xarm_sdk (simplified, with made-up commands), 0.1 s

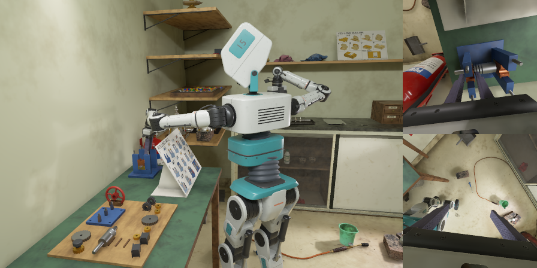R 300 -400 339, 0 0 -100, 0 -100 0, 128. L 615 388 113, 12 13 -98, -75 66 0, 35. Base. Camera -1046 962 659, 84 -49 -24, -51 -86 -2
right.set_servo_cartesian([300.5, -399.5, 338.8, -179.9, 0.0, 0.0])
right.set_gripper_position(850)
left.set_servo_cartesian([615.2, 387.7, 113.2, 180.0, 10.1, -131.4])
left.set_gripper_position(231)
base.move(0.0, 0.0, 0.0)

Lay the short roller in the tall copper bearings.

right.set_servo_cartesian([300.3, -399.7, 338.9, -179.9, 0.0, 0.0])
left.set_servo_cartesian([614.4, 388.2, 148.2, 180.0, 10.1, -131.3])
base.move(-0.2, 0.0, 0.0)
